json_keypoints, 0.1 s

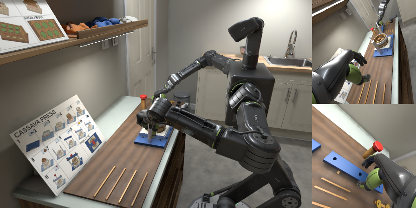R 523 -304 59, 1 0 -100, 100 0 1, 52, tips 15 13 124, 24 80 125, 6 80 125, -10 40 66, -21 39 60. L 391 332 238, 15 -21 -97, -56 79 -26, 35, tips 15 -22 124, 24 -72 125, 6 -72 125, -10 -40 66, -21 -39 60. Base. Camera 164 1076 699, 24 -88 -40, -96 -27 0
{"right": {"points": [521.7, -304.3, 179.4, 487.0, -304.5, 59.0, 558.9, -304.5, 59.8], "thumb": [14.7, 13.4, 124.1], "index": [23.9, 80.2, 124.9], "middle": [6.2, 80.4, 125.0], "ring": [-10.0, 40.1, 66.2], "little": [-21.2, 38.7, 59.9]}, "left": {"points": [373.8, 358.0, 353.9, 375.9, 354.2, 230.8, 406.8, 310.5, 245.1], "thumb": [15.0, -21.7, 124.1], "index": [23.9, -72.0, 125.3], "middle": [6.4, -72.2, 125.5], "ring": [-9.9, -40.1, 65.6], "little": [-21.4, -39.1, 59.7]}, "base": [0.0, 0.0, 0.000]}

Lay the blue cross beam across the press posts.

{"right": {"points": [521.0, -303.5, 161.3, 486.4, -304.2, 40.8, 558.8, -304.1, 41.8], "thumb": [14.7, 13.3, 124.1], "index": [23.6, 80.7, 124.8], "middle": [6.2, 80.8, 124.9], "ring": [-10.0, 40.4, 65.4], "little": [-20.9, 38.6, 59.9]}, "left": {"points": [373.5, 358.2, 353.9, 375.5, 354.4, 230.8, 406.6, 310.5, 245.2], "thumb": [14.8, -21.5, 124.6], "index": [23.7, -72.7, 125.7], "ring": [-9.9, -40.2, 65.7], "little": [-20.7, -39.1, 58.9]}, "base": [0.0, -0.1, 0.000]}
